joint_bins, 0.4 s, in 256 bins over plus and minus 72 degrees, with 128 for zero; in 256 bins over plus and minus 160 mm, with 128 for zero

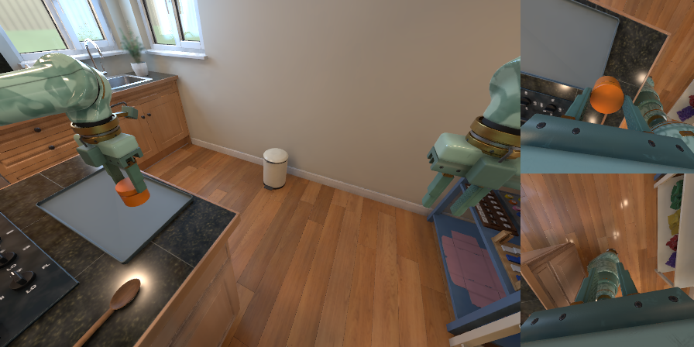R joints 133 59 -115 113 -106 111 -145, 410 -292 248, -1 0 -100, -35 -94 1, 33. L joints 121 65 -107 108 140 -115 64, 432 344 215, -1 0 -100, -26 -96 0, 56. Torso joints 376. Base. Head 6 39. Camera 138 10 510, 77 9 -63, 11 -99 0

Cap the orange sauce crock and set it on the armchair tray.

128 128 128 128 128 128 128 76 130 125 134 135 135 123 113 106 128 128 128 128 128 128
